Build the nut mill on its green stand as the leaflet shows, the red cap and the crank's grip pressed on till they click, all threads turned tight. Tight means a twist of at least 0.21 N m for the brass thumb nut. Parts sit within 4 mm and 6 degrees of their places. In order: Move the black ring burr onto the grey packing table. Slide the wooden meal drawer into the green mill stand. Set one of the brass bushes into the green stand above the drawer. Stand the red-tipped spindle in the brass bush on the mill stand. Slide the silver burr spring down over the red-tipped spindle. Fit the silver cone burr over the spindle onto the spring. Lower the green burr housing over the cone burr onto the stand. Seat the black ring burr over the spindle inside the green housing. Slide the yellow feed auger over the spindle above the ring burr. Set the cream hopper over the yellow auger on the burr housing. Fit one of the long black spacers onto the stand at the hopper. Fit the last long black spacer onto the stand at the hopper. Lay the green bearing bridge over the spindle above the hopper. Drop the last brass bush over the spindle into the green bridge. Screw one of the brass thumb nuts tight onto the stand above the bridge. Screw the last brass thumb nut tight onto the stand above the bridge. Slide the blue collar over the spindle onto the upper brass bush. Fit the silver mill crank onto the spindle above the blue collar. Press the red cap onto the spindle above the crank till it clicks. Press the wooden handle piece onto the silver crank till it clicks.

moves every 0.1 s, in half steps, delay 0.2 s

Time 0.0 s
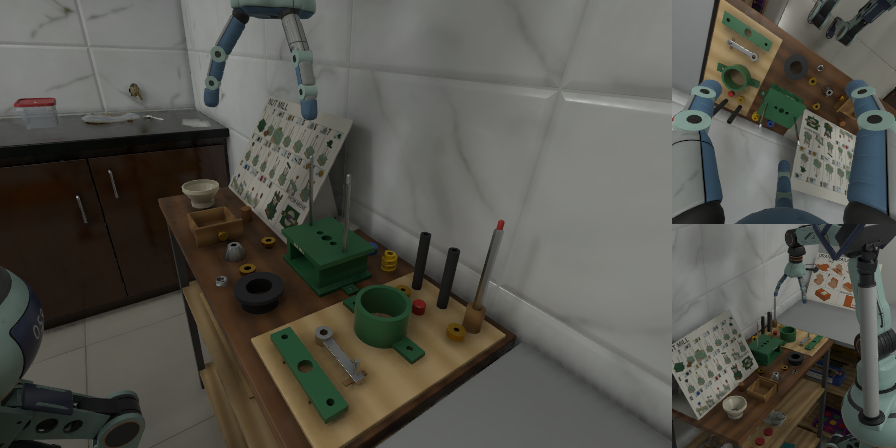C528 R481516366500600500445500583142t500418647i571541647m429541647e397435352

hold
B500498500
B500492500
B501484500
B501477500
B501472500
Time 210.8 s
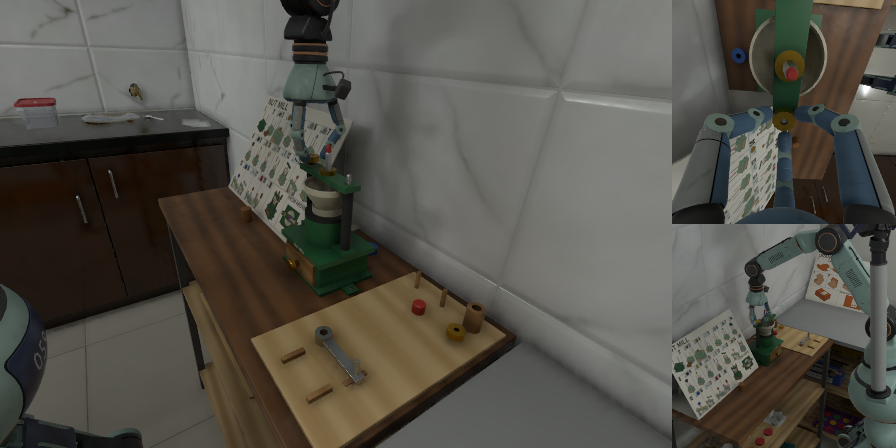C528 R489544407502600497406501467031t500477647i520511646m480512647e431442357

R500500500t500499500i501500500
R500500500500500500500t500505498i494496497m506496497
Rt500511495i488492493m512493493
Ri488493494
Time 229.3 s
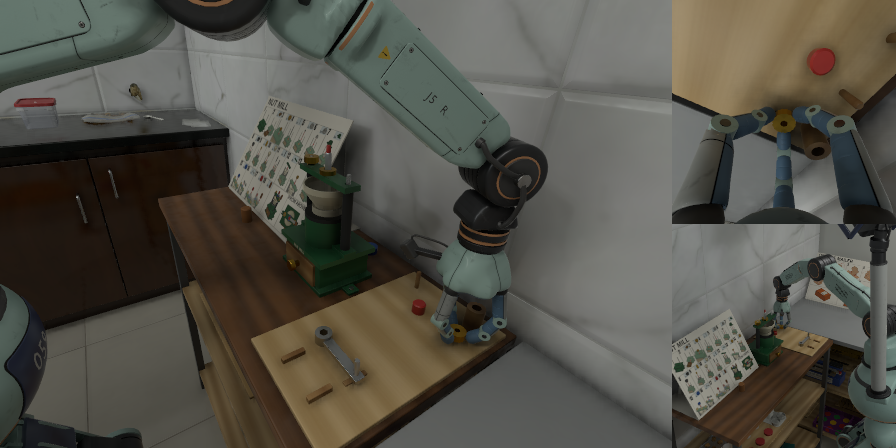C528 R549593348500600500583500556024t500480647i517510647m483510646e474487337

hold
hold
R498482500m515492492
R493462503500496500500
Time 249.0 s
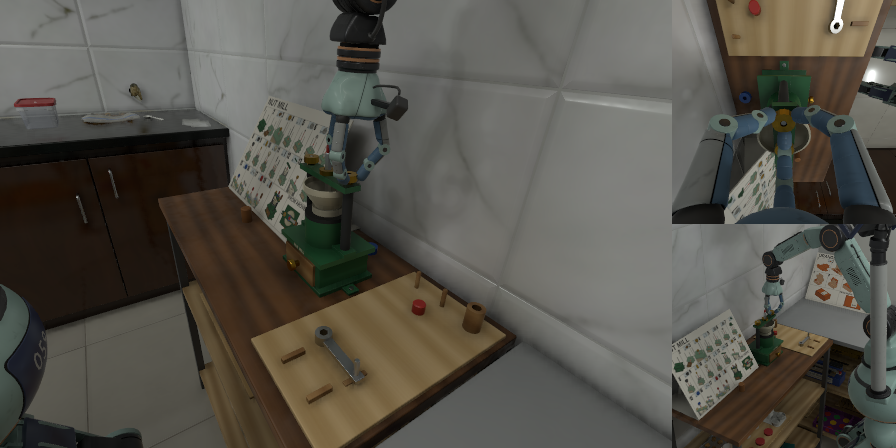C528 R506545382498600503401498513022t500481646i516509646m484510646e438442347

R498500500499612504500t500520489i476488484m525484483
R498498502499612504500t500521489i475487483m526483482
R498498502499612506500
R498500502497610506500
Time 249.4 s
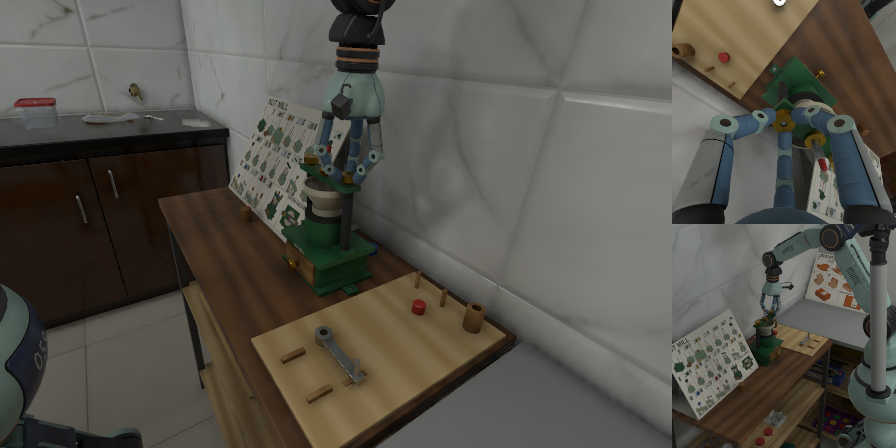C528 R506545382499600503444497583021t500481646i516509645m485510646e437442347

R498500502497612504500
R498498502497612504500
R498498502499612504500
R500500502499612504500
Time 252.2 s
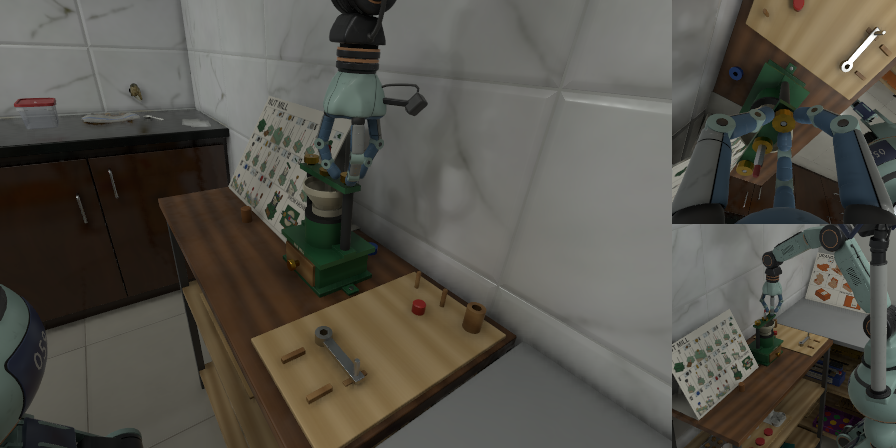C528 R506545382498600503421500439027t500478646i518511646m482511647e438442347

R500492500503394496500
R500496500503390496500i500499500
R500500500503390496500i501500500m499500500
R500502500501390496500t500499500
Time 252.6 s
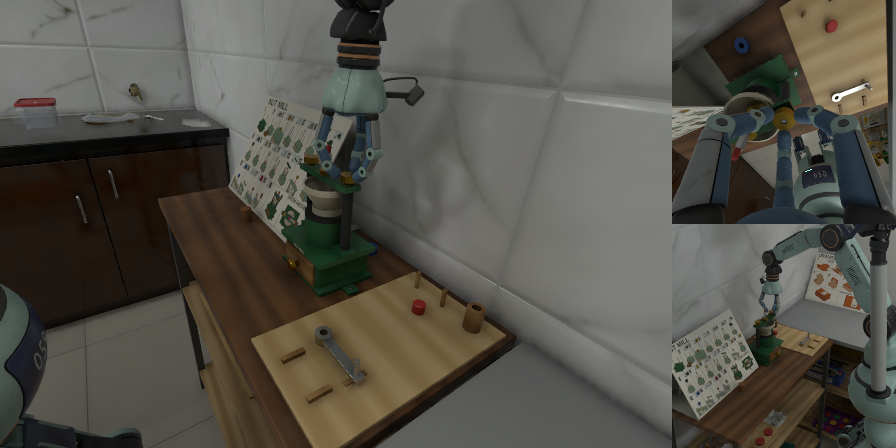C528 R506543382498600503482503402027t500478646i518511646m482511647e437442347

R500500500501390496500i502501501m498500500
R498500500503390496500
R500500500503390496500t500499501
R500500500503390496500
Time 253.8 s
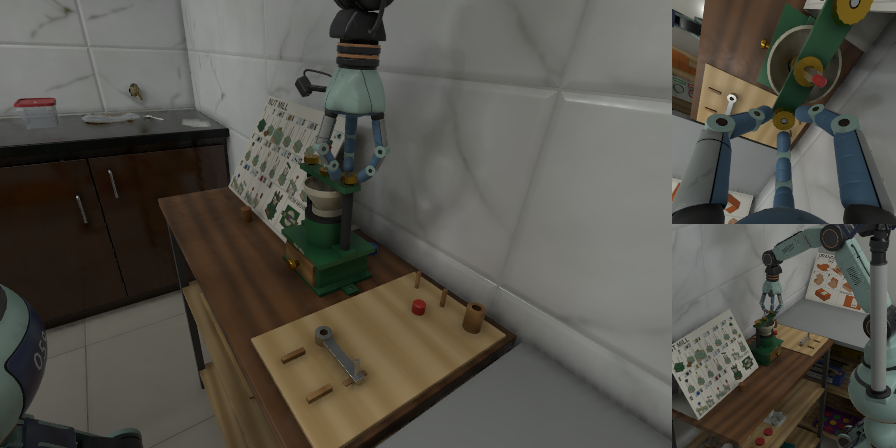C528 R506544382498600503575499567031t500477647i520512647m480511647e437442347

R500500498501390496500
R500500500501390496500
R500500502501390496500
R500500500503390496500
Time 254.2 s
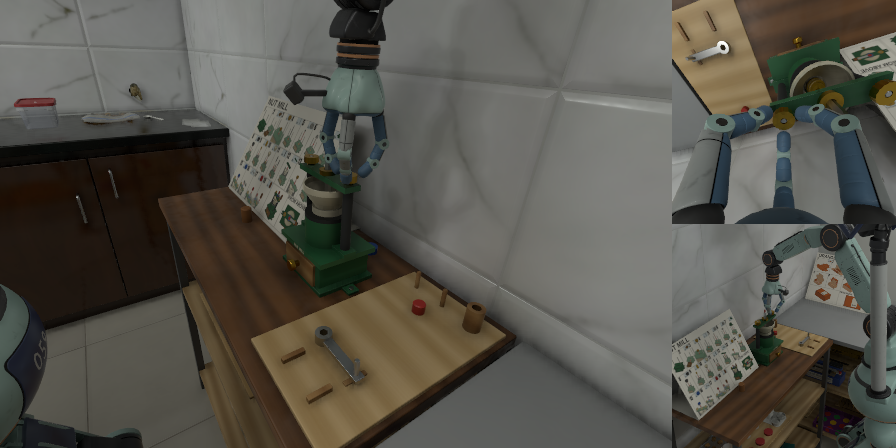C528 R506544382498600503501497600031t500477647i520512647m480511647e437442347

R500500500503390496500
R500500500501390496500
R500502500501390496500
R500504500501390496500
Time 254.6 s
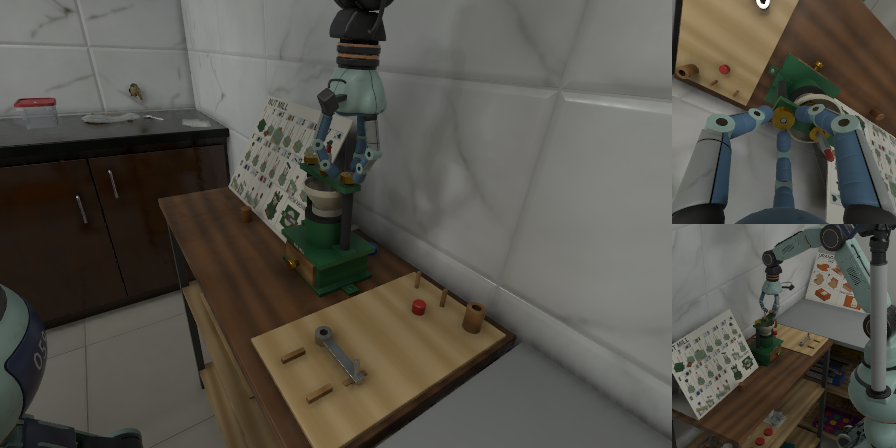C528 R506544382498600503427497568031t500477647i520512647m480511647e437442347

R500506500503390496500
R500506500503396496500t500506500i496497500m504498500
R500504500500436498500
Rt500506500i496497500m505498500
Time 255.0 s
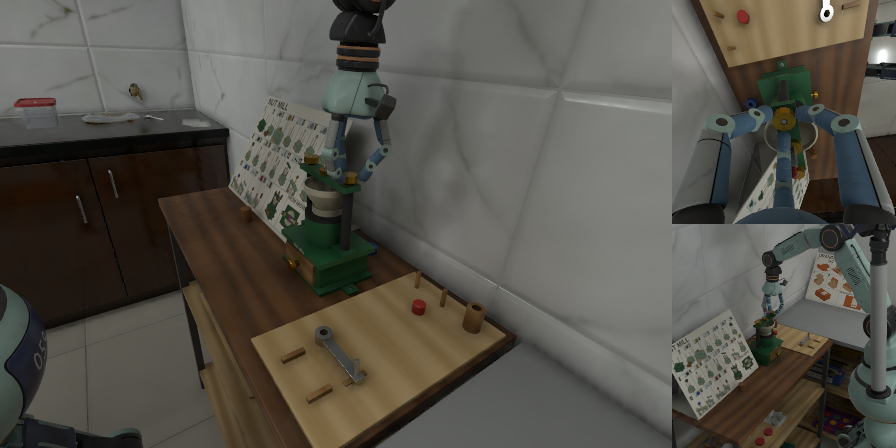C528 R506545383498600503400498494029t500478647i519511647m480511647e438442347

R500500502500496500500t500501499i500500499m505498500
Rt500510496i489493495m510494495
Rt500518491i479487488m519489488
Rt500519490i478487487m520489487
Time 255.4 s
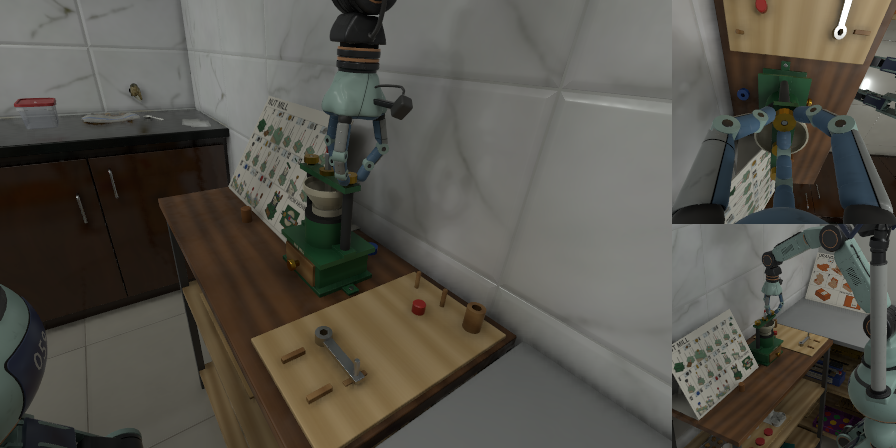C528 R506545383498600503401499484023t500481647i517510647m484509647e438442347

R500500500t500517491i480488488m518490489
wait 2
R500500500500548502500i480487488
R500500500499596504500
R500500500497614504500t500518491i478487487m519488488
R500500500497614504500t500520490i476486485m521486486
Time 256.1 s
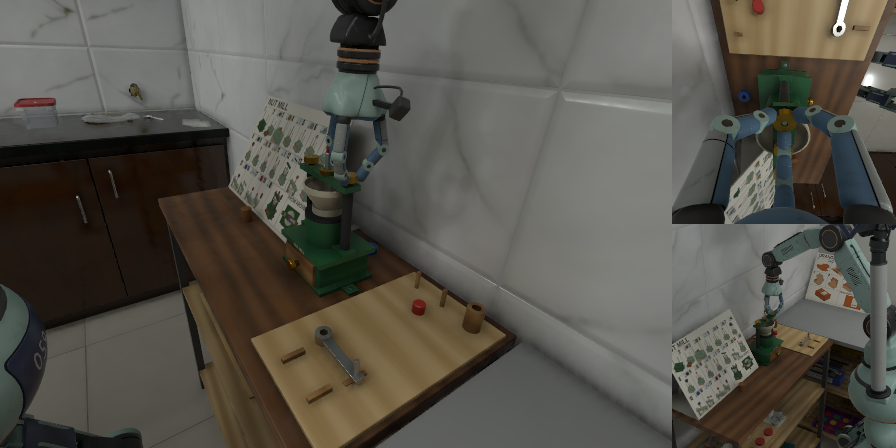C528 R506545383498600503400498509021t500482647i517510646m485510646e438442347

R500500500497614504500t500522488i473485482m524485483
R500500498499614504500t500523487i472484481m525484482
R500500500499616504500
R498498500497616504500t500522488
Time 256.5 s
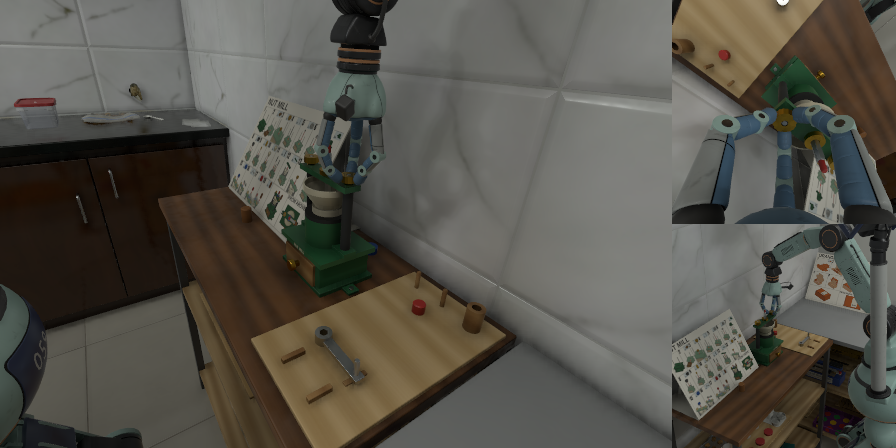C528 R506545382498600503441497581021t500482646i517510646m485509646e438442347

R498498500497614504500
R500500500499616504500
R500500500499606504500
R498498500499594504500
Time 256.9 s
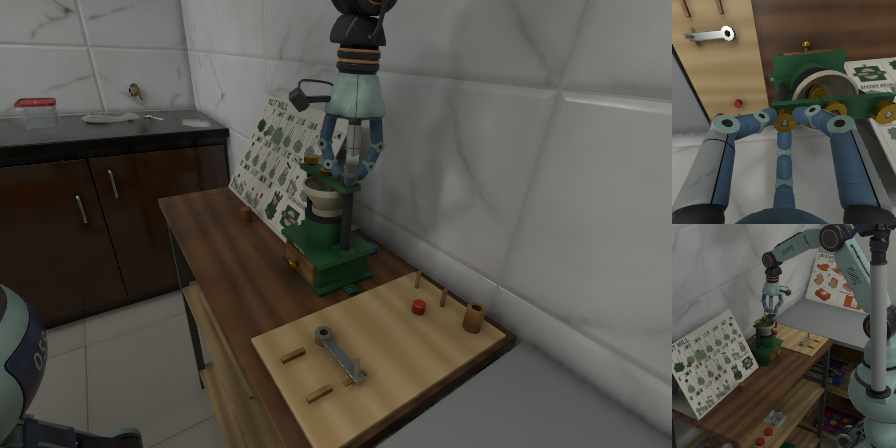C528 R506545382498600503523498597021t500482646i517510646m485509646e438442347

R500498500499576504500
R500500500500560502500t500520489i474486483m522485485
R500498500500552502500t500519491i475487485m520486487
R498498500500550502500t500516492i479489488m516488490
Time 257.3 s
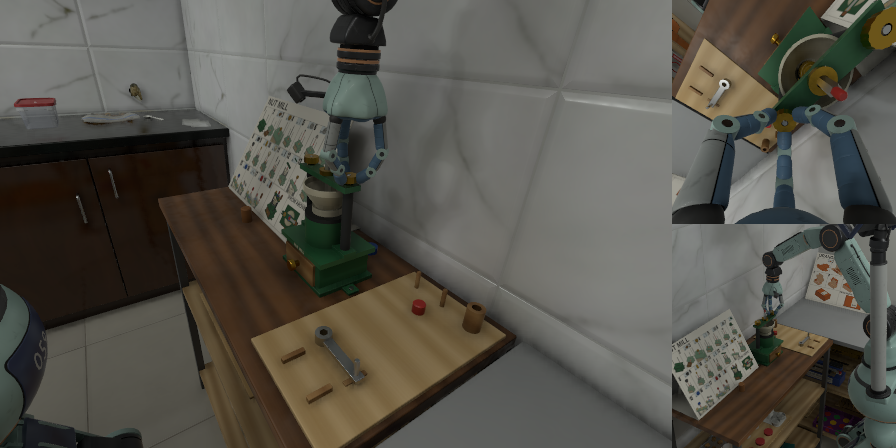C528 R506545382498600503577500564021t500482646i517509646m485509646e438442347

R500500500500550502500
R498500500500548502500t501519491i476488486m518486488
R498498502500548502500t501521489i473487483m520484485
R500500502498548502500t501523487i470486480m523482483
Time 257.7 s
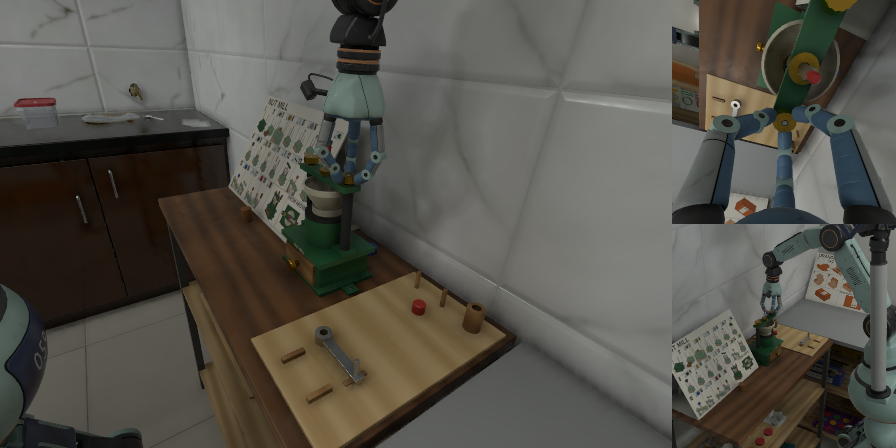C528 R506545382498600503595501531021t500482647i518508647m486510646e438442347

R500500502500536500500
R500500500500498500500t501523488m522482484
R500500500t501522488i470487481
hold
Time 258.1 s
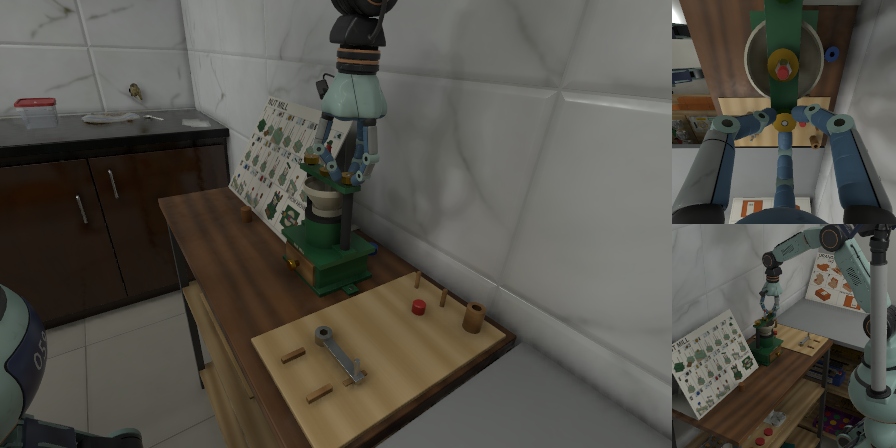C528 R506545382498600503600501504021t500482646i518508646m486510645e438442347

hold
hold
R500500500500520500500
R500500500500542502500
R500500500500550502500
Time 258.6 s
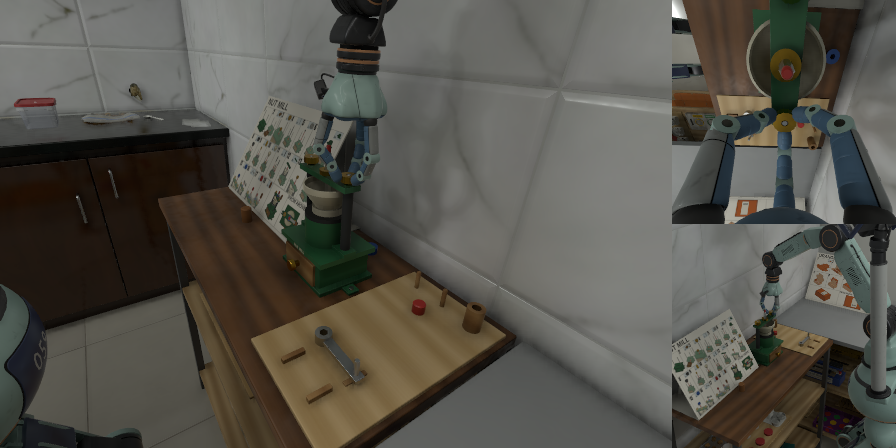C528 R506545382498600503600502508021t500482647i517509646m485509645e438442347

R500500500500548502500t501523488i469488481m521480484
R500500500500538500500
R500500500500526500500t501522488i468490481m519479484
R500500500500516500500t501523488
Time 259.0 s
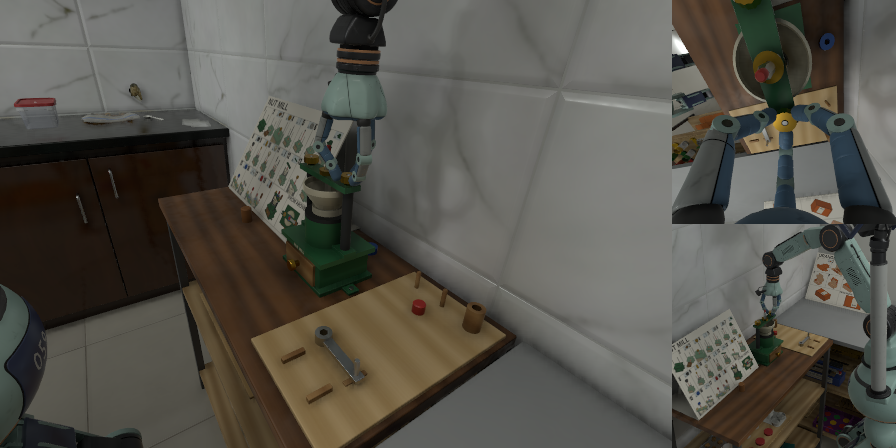C528 R506545382498600503597503474021t500482647i519507646m487511645e438442347

R500500500500510502500t501523488i468491480m519478484
R500500500500508500500t501523488i467491480
R500500500500500500500t501523488
Rt501523487i467492480m518477484
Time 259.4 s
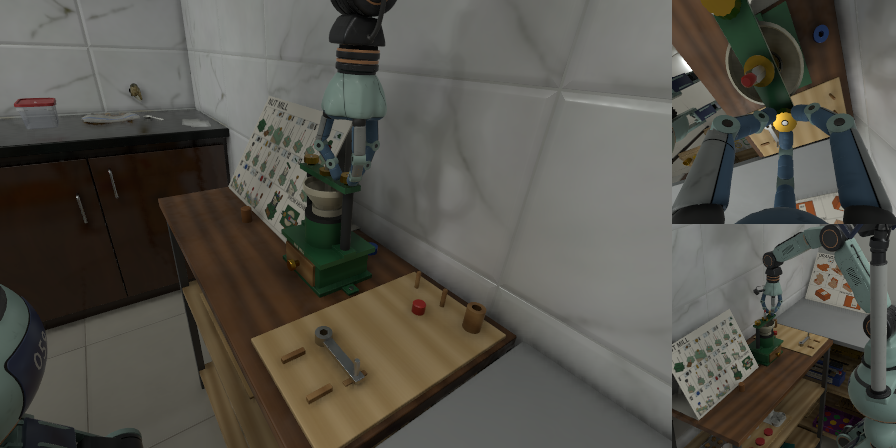C528 R506545382498600503593503464021t500482647i519507646m487511645e438442347

Rt502523488
Rt502523488
Rt502523488i467492480m518477484
Rt501520490i471492484m516480487
Rt501508497i487496495m507492496
Rt500499500i501500500m499500500
Rt500497500i502501500m498501500
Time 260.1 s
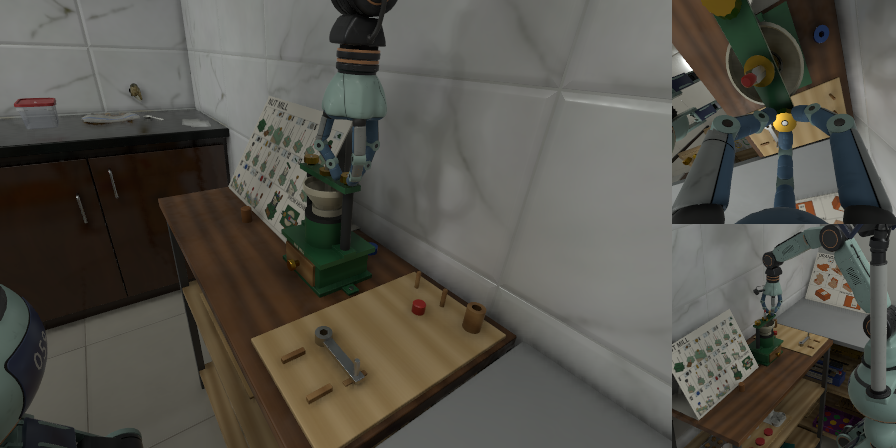C528 R506545382498600503594503466021t500482647i519508646m486511645e438442347

Rt500496500i503503500m496502500
Rt500494499i504505499m493502500
Ri503505500m493501501
Ri501503500m496500501
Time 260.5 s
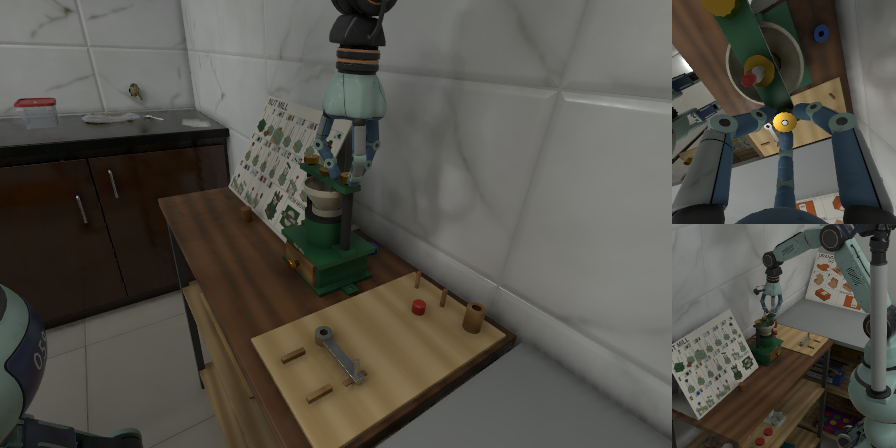C528 R506545382498600503594503465029t500478647i522509647m483513646e438442347

Ri499501500
Rm499500500
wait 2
R500482500
R501462504500496500500t500499500i501501500m499501500
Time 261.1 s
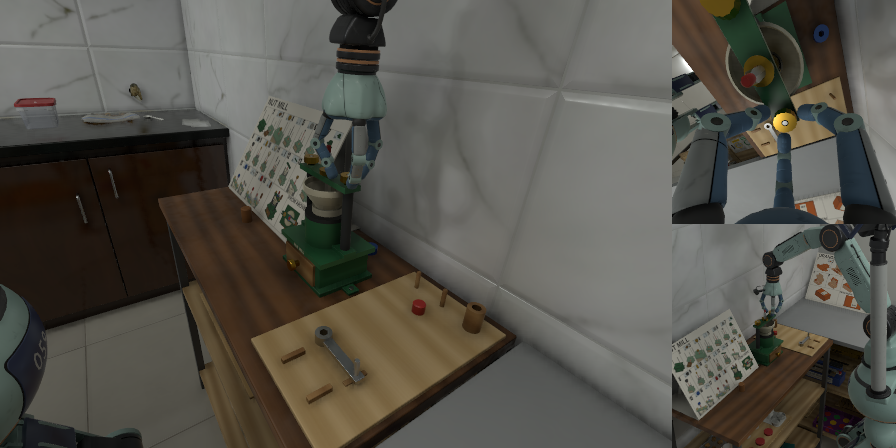C528 R506545382498600503594503465037t500474646i523513647m478513647e438442347

R510446524500472498500
R519442547500444498500
R525454560498426498500m499500500
R528472567499416496500
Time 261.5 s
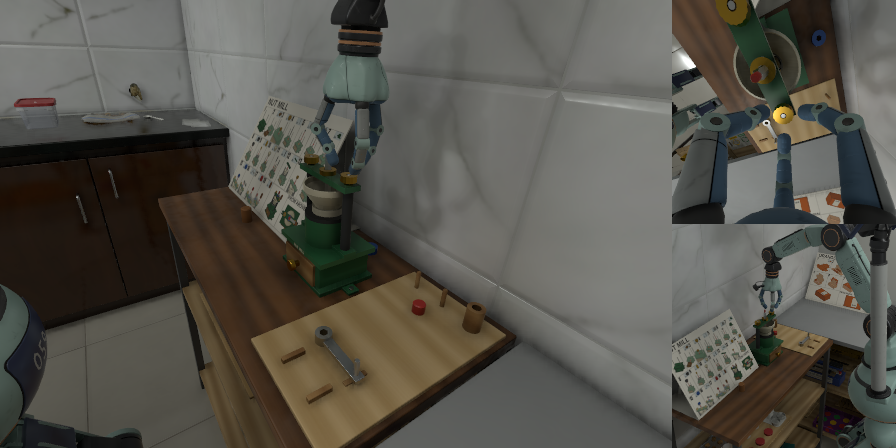C528 R507536385498600503598502479039t500473646i524514647m477514647e437442348

R530488567499414496500
R530496567498414498500
R527508562498414498500
R524520554500418498500
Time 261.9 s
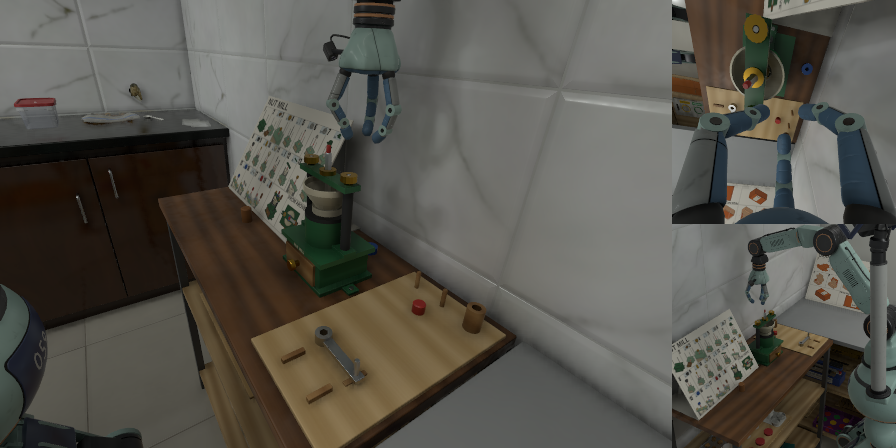C528 R514531399499600501592500540039t500473646i524514647m476514647e443450356

R518542542500442498500
R514564531500472498500
R507588518500490498500
R503606505
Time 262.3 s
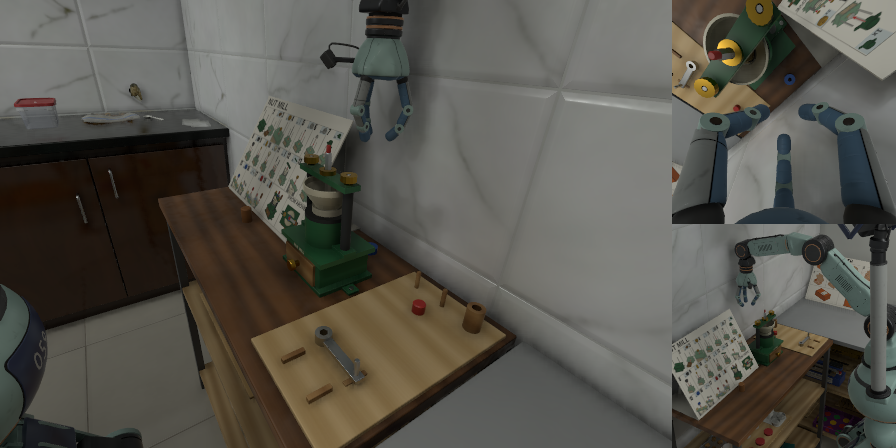C528 R519539411500600500560500580039t500473646i524514647m476514647e449460362

R500614500
R500612500
R500608500
R502598498
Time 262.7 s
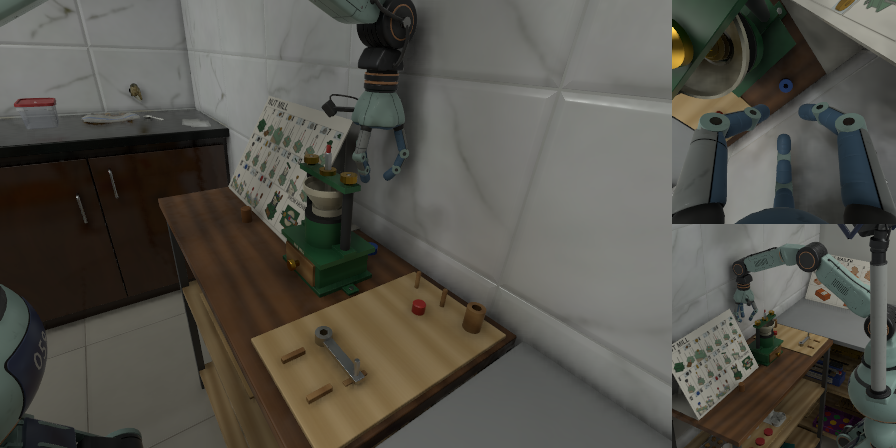C528 R519560411500600500559500581039t500473646i524514647m476514647e453468366

R500574498
R500544500
R500520500500500500500
R500506500
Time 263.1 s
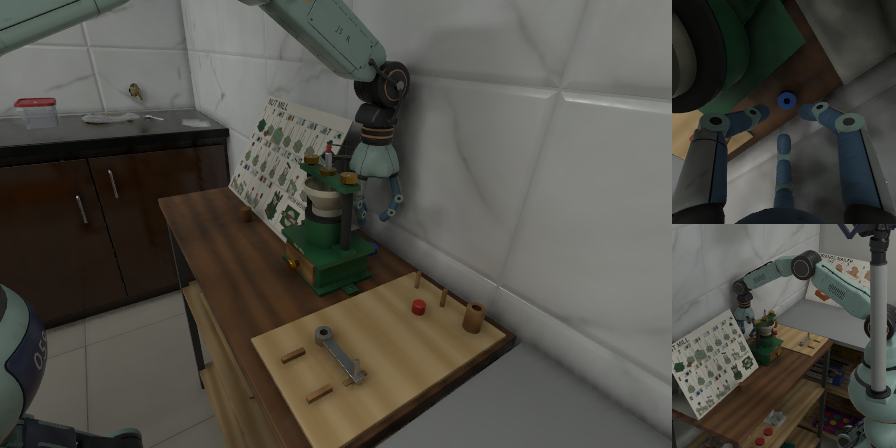C528 R519579411500600500559500580039t500473646i524514647m476514647e456476368

hold
hold
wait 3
R506510503500504500500
R513520505500506500500
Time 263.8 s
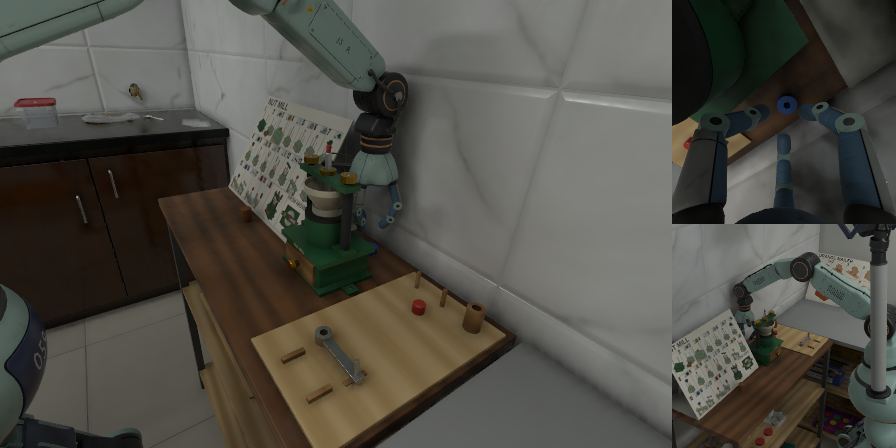C528 R519580411500600500559500580039t500473646i524514647m476514647e457476368

R513526505500506500500
R507528503
R504530503
R502530502
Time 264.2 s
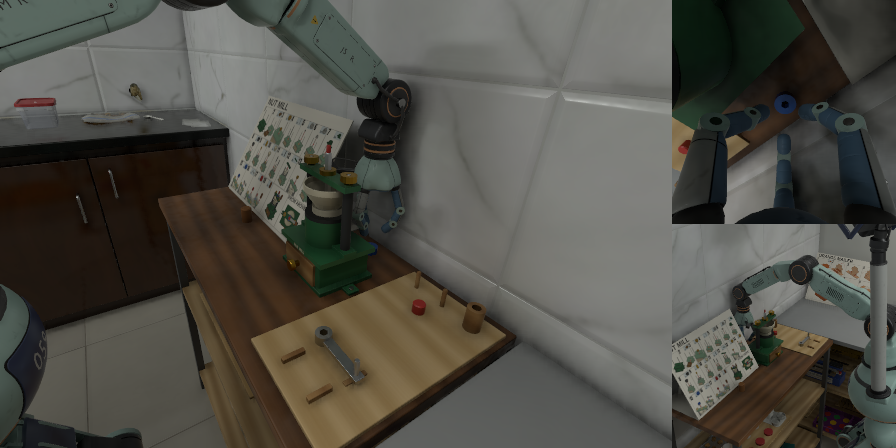C528 R522585412500600500562500578039t500473646i524514647m476513647e459481369

R502532500
R502530500m500502500
R502528500
R500532500t500504500i496498500m505501500
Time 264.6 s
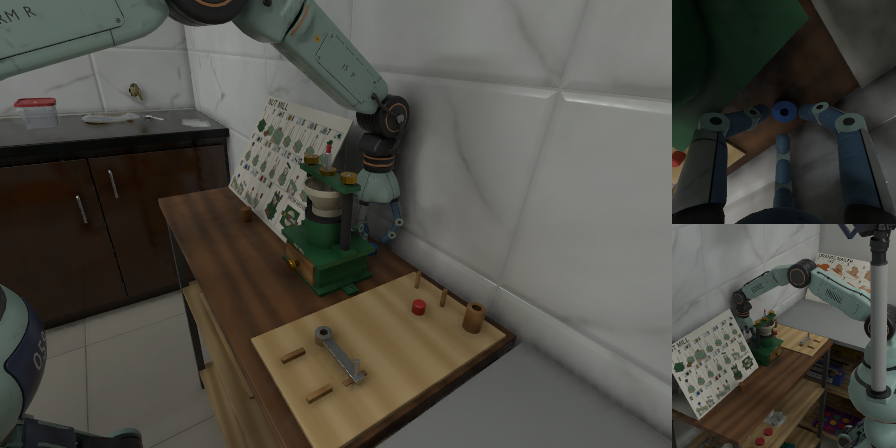C528 R522591412501600500563499578038t500473646i524514647m476511646e460485370

R498530500m505501500
R498526500502500500500t500503501i496498500m505501501
R498508500t500498501i500499500m504499501
Rt500505498i493496497m506498497
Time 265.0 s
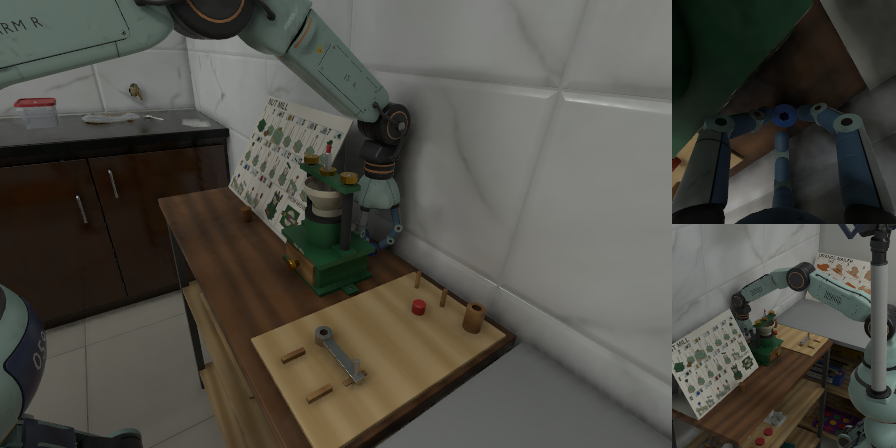C528 R522595412500600499563501578031t500478646i522513647m480510646e461488370

Rt500511495i486492493m513493492
Rt500515493i480489490m518490489
hold
hold
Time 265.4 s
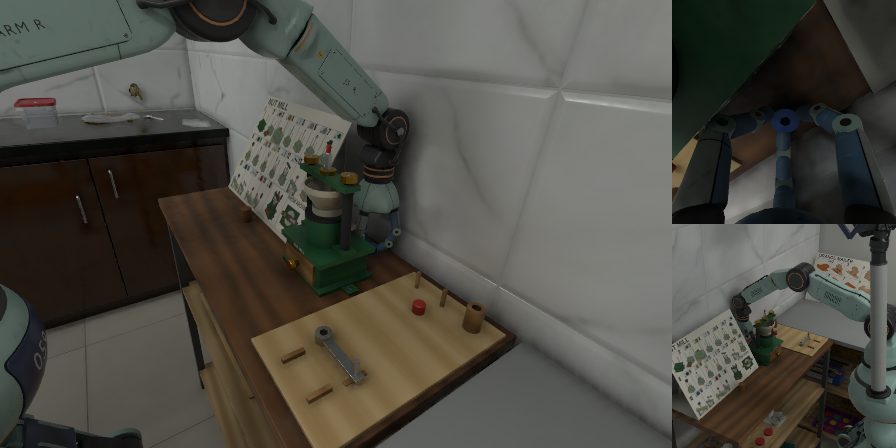C528 R522595412500600500563500578028t500479646i521512646m482510646e461488370

R500486500
R498466500m517490491
R498440500
R498420500
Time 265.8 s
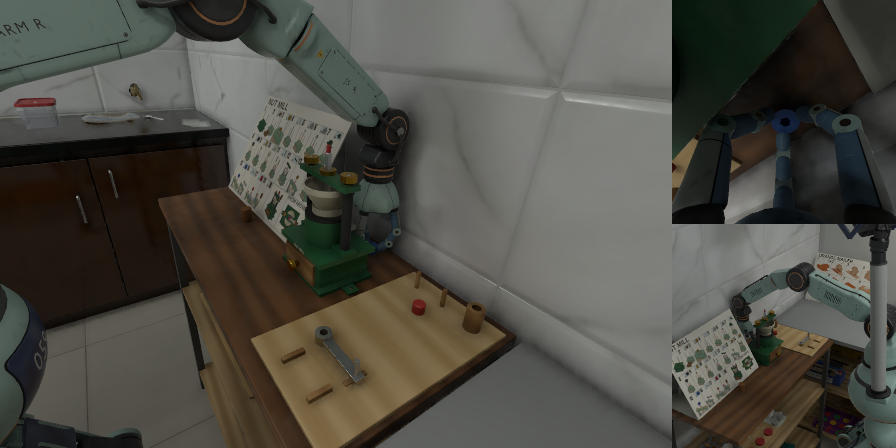C528 R522592412500600500563500578028t500479646i520512646m482509646e460485370

R495406495500502500500
R492400490500504500500
R490396490500504500500
R488396489500504502500i483488491
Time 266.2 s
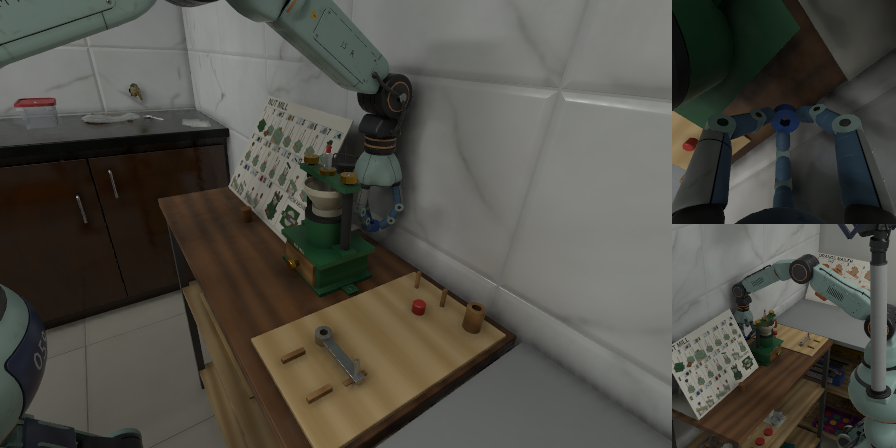C528 R521575412501600500563499577028t500479646i520512646m482509646e455473367

R486398489498504502500
R486398487498504502500
R485400485500504500500
R481402480500504500500
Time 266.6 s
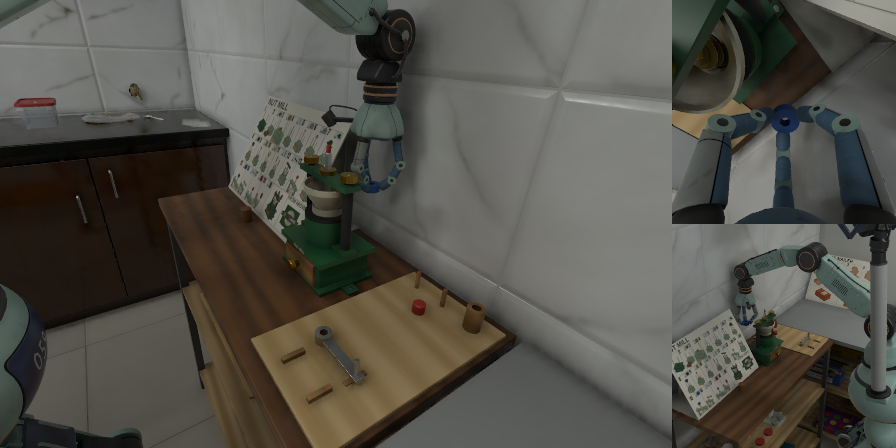C528 R518553409501600500566500575028t500479646i520512646m482509646e449461362

R466414467500508502500
R452430454500514502500
R443452446500520500500
R445476447500520500500
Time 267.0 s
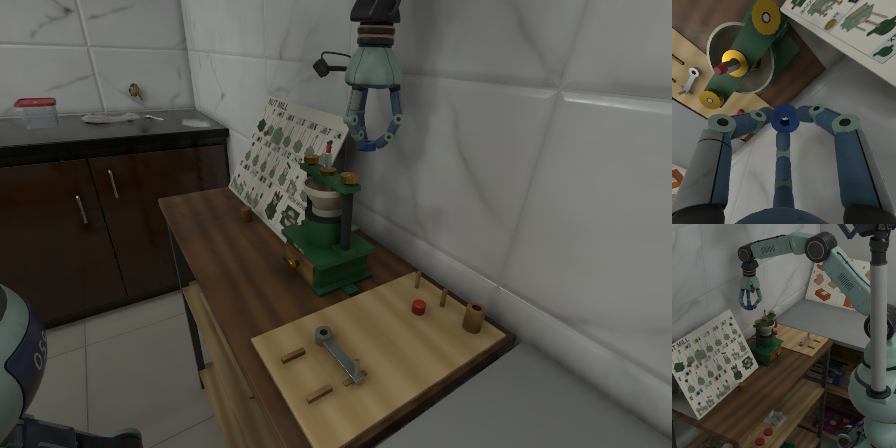C528 R512533403500600500570500572028t500479646i520512646m482509646e440448355

R457492459500516502500
R472498474498510502500
R488502489
R496502497
